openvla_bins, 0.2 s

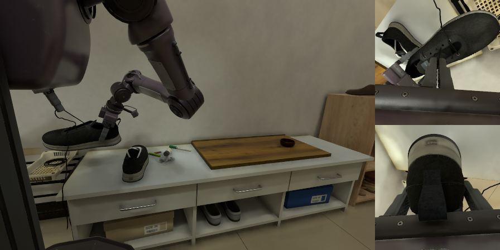R -370 36 786, -49 81 33, 24 49 -84, 81. L -485 -63 675, 27 85 46, -85 -2 53, 3. Base. Camera 808, 2 -97 -25

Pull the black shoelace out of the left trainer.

128 128 128 128 128 128 166 128 125 119 128 128 128 9 128 128 128
